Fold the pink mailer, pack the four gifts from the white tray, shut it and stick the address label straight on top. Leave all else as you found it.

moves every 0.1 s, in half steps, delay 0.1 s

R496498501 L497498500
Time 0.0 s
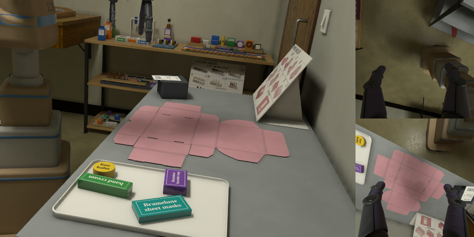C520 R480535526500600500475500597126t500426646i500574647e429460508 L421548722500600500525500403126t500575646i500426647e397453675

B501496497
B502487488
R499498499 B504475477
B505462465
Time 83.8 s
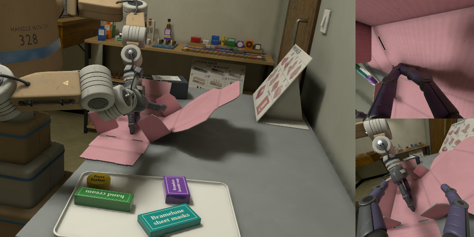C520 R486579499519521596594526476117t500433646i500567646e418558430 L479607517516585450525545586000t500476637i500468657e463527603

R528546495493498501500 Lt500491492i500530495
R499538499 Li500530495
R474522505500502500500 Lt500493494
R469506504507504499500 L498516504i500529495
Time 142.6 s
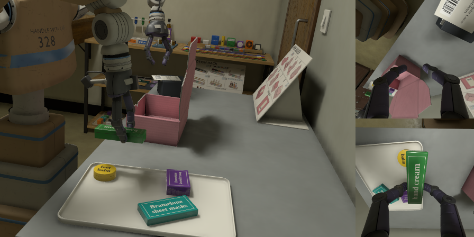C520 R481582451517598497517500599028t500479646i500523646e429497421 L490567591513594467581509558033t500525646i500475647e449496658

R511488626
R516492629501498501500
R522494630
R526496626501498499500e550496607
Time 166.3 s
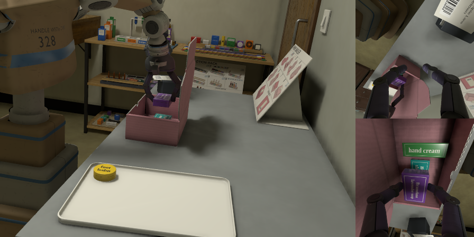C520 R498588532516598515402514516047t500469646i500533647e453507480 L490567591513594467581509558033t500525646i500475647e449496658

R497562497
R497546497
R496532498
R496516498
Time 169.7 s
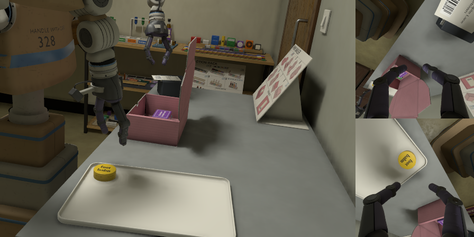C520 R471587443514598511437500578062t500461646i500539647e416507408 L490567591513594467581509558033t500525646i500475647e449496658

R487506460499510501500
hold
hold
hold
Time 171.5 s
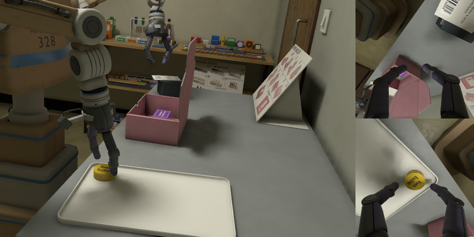C520 R470600439514599510440500580069t500457646i500542647e416514406 L490567591513594467581509558033t500525646i500475647e449496658

R499526501
R497514500
hold
hold
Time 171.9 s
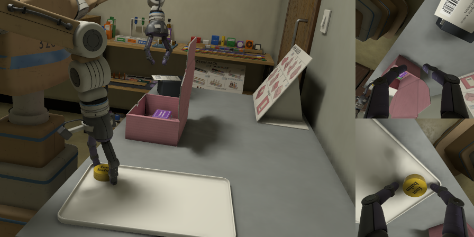C520 R470604438514598510440500580069t500457646i500542647e417515406 L490567591513594467581509558033t500525646i500475647e449497658

R499498501
Rt500502500i500498500
Rt500505500i500495500
hold
Rt500505500i500495500
Rt500505500i500495500
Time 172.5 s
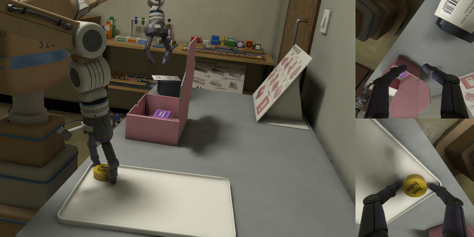C520 R470604439514598510440500580061t500462646i500539647e417515406 L490567591513594467581509558033t500525646i500475647e449497658

Rt500505500i500495500
Rt500505500i500495500
Rt500505500i500495500
Rt500505500i500495500
Rt500502500i500499500
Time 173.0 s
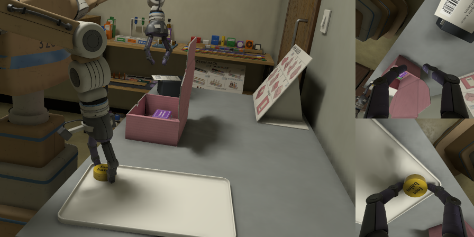C520 R470604439514598510440500580049t500469646i500534647e417515406 L490567591513594467581509558033t500525646i500475647e449497658

Rt500503499i500494499
Rt500507498i500488498
Rt500510497i500484496
R499476501
R499446501t500510498i500484497
R501412510500498500500
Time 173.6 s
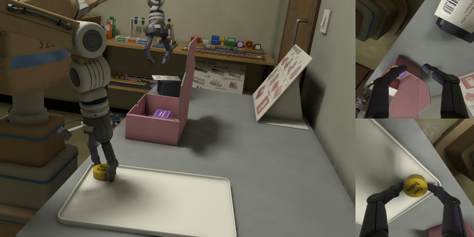C520 R470602439514598510440500580046t500469646i500532646e416513406 L490567591513594467581509558033t500525646i500475647e449497658

R503396524500494500500
R512410557500484500500
R522442594499474501500
R527470617497470503500e580464565
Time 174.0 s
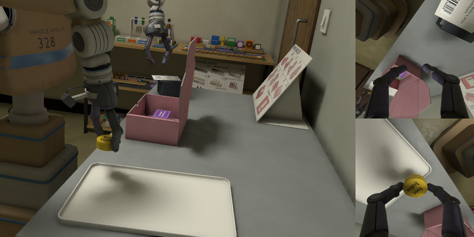C520 R472584446514598511435501576046t500469646i500532646e421504411 L489567591513594467581509558033t500525646i500475647e449497658

R528480624499468501500e581468575
R529486623501466501500e575476581
R531490621501466501500
R535492623500466500500
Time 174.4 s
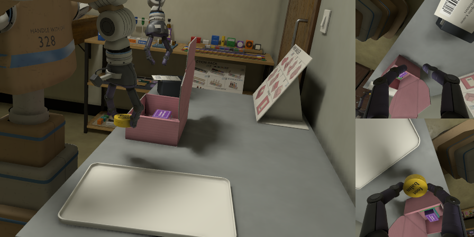C520 R479581472509599513419500558046t500469646i500532646e437499428 L490567591513594467581509558033t500525646i500475647e449496658

R538496620501468499500
R538498620501466499500
R535500617501466499500
R538498620503466497500
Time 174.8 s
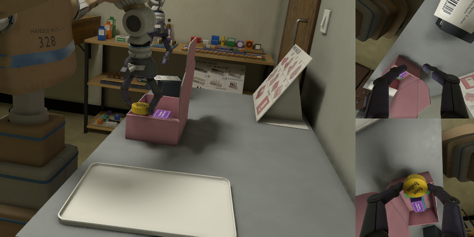C520 R486580497506599514407500537046t500469646i500532646e448498450 L490567591513594467581509558033t500525646i500475647e449496658

R538498620503468497500
R541506618501474499500
R541516612501482499500
R529512579503490497500
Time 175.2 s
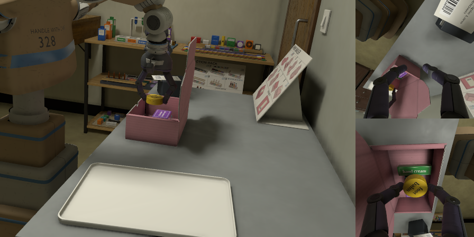C520 R495582522502599516402499517046t500469646i500532646e452502478 L490567591513594467581509558033t500525646i500475647e449496658

R513504537
hold
hold
hold
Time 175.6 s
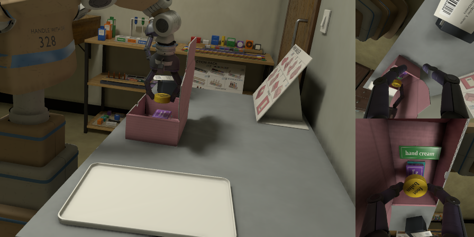C520 R498583529502598517401500514046t500469646i500532646e452504484 L490567591513594467581509558033t500525646i500475647e449496658

hold
R496498496
R496498493
hold
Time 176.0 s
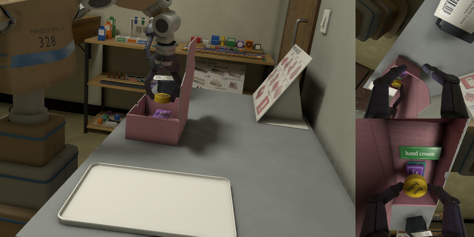C520 R498583529503598517401500514046t500469646i500532646e452504483 L490567591513594467581509558033t500525646i500475647e449496658

hold
hold
R496528498
R494558500500498500500
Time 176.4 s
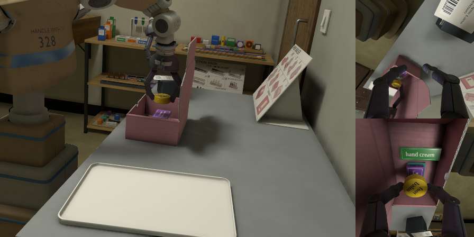C520 R498584529503598517401500514046t500469646i500532646e452505483 L490567591513594467581509558033t500525646i500475647e449496658

R496558498
R496536498
R497514497
hold
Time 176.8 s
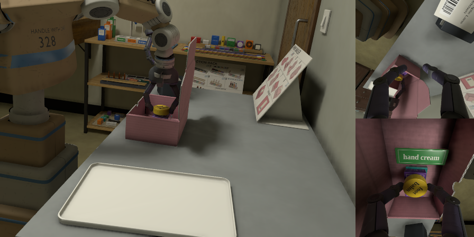C520 R498594529502598517401500514046t500469646i500532646e454511483 L490567591513594467581509558033t500525646i500475647e449496658

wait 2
Rt500505499i500492499
Rt500501500i500499500
Rt500498500i500502500
Rt500496500i500504500
R496498498t500492500i500506500
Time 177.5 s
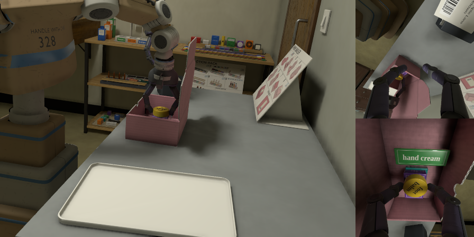C520 R498594529502598517401500514051t500467646i500535647e454511483 L490567591513594467581509558033t500525646i500475647e449496658

hold
Rt500496500i500502500
hold
R497480497
